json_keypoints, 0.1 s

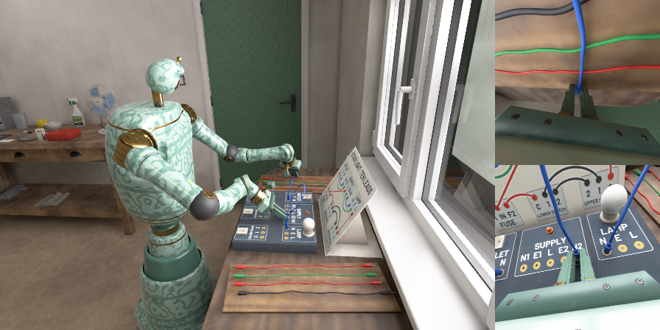R 561 -65 66, 77 0 -64, 0 -100 1, 11. L 592 446 25, 23 52 -82, -91 40 0, 10. Base. Camera 623 -1114 717, -17 91 -37, 98 16 -7
{"right": {"points": [469.2, -64.4, 143.6, 561.0, -49.2, 66.4, 561.1, -79.9, 66.5]}, "left": {"points": [564.0, 383.6, 123.3, 577.9, 452.5, 24.8, 605.7, 440.2, 24.8]}, "base": [0.0, 0.0, 0.000]}

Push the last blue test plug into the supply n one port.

{"right": {"points": [471.0, -64.1, 138.6, 560.9, -53.6, 59.1, 561.0, -73.9, 59.1]}, "left": {"points": [565.0, 383.8, 130.2, 583.4, 450.5, 31.7, 601.8, 442.4, 31.6]}}
